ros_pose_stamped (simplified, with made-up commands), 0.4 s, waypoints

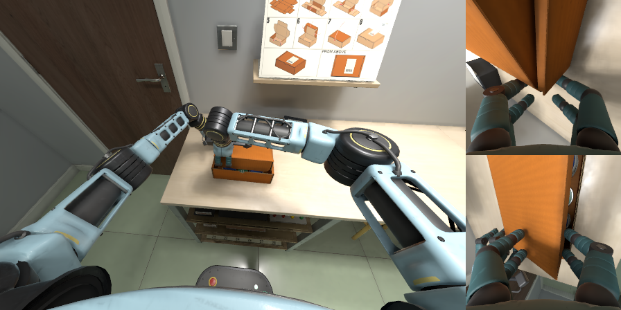R 518 68 120, 35 -1 -94, -94 3 -35, 57, tips 19 -35 131, 19 38 132, -19 38 132, -19 -35 131. L 670 102 53, 24 -57 -79, 2 81 -58, 30, tips 19 23 131, 19 -23 131, -19 -23 131, -19 22 131. Base. Camera 131 8 579, 64 6 -76, 9 -100 0
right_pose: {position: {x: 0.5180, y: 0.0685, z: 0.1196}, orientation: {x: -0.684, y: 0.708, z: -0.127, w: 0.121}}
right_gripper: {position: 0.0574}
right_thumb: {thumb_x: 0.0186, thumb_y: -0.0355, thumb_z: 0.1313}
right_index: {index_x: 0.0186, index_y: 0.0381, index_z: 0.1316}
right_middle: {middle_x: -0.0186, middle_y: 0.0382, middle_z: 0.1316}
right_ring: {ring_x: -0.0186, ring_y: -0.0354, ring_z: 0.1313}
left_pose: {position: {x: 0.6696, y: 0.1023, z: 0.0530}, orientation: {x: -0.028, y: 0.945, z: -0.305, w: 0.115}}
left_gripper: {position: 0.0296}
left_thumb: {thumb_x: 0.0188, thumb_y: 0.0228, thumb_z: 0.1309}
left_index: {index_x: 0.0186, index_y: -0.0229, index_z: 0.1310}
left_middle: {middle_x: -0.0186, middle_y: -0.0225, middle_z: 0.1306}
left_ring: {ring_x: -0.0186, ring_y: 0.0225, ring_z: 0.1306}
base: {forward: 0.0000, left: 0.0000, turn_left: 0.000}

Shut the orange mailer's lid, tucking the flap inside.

right_pose: {position: {x: 0.5129, y: 0.0686, z: 0.1091}, orientation: {x: -0.680, y: 0.706, z: -0.139, w: 0.137}}
right_gripper: {position: 0.0512}
right_thumb: {thumb_x: 0.0186, thumb_y: -0.0357, thumb_z: 0.1313}
right_index: {index_x: 0.0186, index_y: 0.0316, index_z: 0.1310}
right_middle: {middle_x: -0.0186, middle_y: 0.0306, middle_z: 0.1305}
right_ring: {ring_x: -0.0186, ring_y: -0.0359, ring_z: 0.1307}
left_pose: {position: {x: 0.6691, y: 0.1025, z: 0.0525}, orientation: {x: -0.026, y: 0.945, z: -0.304, w: 0.115}}
left_gripper: {position: 0.0298}
left_index: {index_x: 0.0186, index_y: -0.0234, index_z: 0.1309}
left_middle: {middle_x: -0.0186, middle_y: -0.0219, middle_z: 0.1305}
left_ring: {ring_x: -0.0186, ring_y: 0.0227, ring_z: 0.1305}
base: {forward: 0.0002, left: 0.0001, turn_left: 0.000}
